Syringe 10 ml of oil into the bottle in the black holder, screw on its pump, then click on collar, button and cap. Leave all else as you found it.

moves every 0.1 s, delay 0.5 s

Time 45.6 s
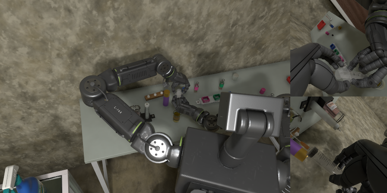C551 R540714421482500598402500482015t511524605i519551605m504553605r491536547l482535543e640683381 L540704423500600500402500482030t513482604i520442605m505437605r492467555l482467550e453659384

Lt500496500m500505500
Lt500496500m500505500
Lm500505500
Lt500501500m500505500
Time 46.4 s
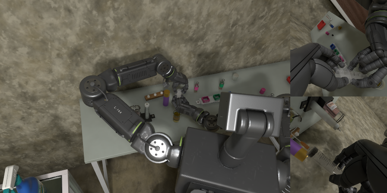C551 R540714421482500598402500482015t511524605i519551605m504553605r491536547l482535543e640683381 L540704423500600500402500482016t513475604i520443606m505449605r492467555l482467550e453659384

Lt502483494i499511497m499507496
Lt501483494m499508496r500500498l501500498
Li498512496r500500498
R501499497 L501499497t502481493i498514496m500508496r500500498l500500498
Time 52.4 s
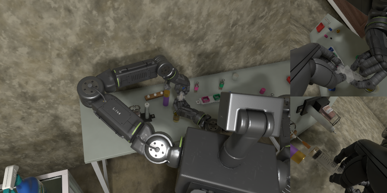C551 R540713416482500598402499482012t510524605i520548605m502549605r491536547l482535543e640684381 L540701417500600500402499482002t512467603i518446606m504459604r491464547l482465543e451658382

hold
L501493500t507474487m501503499
Rm501489495 L502493500
L502493500
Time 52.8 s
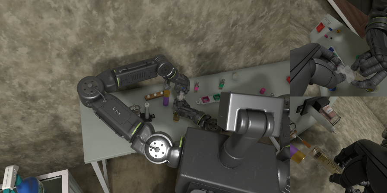C551 R540713416482500598402499482012t511524605i520548605m505549605r491536547l482535543e640683381 L540700417499600499402499482002t512467603i518446606m504458604r491464547l482465543e451658382

hold
L501493499
hold
Lt503475486
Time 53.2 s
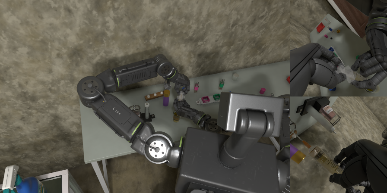C551 R540713416482500598402499482012t510524605i520548605m503549605r491536547l482535543e640683381 L540700417499600500402499482003t513467604i518446606m505458604r491464547l482465543e451658382

L501494499
L501494499
Ri494474485 L501494499
L501494499
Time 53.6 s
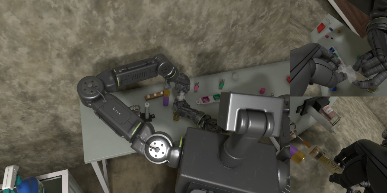C551 R540713416482499598402499482012t511524605i520548605m503549605r491536547l482535543e640684381 L540699418500600500402500482002t515467604i517446605m505459604r491464547l482465543e451657382

L501494499
hold
L501494498
L501494498
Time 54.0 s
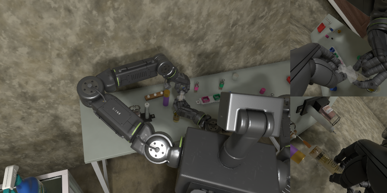C551 R540713416482499598402499482012t511524605i520548605m503549605r491536547l482535543e640684381 L540699418500600500402500482002t515467603i517446605m505459604r491464547l482465543e451657382

hold
L501494499t502475487
L501494499
L501494499
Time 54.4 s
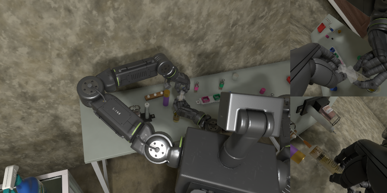C551 R540713416482499598402499482012t511524605i520548605m503549605r491536547l482535543e640684381 L540699418500600500402500482002t514467603i517446605m505459604r491464547l482465543e451657382

hold
L501490499
hold
hold
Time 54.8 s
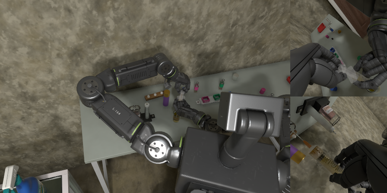C551 R540713416482499598402499482012t511524605i520549605m503549605r491536547l482535543e640684381 L540698418500600500402500482002t514467603i517446605m505459604r491464547l482465543e451657382

hold
L502493499
hold
hold
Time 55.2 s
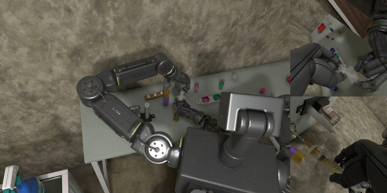C551 R540713416482499598402499482011t510525605i520549605m503549605r491536547l482535543e640684381 L540697418500600500402500482002t513467603i517446605m505459604r491464547l482465543e451657382

hold
L501495498
hold
hold
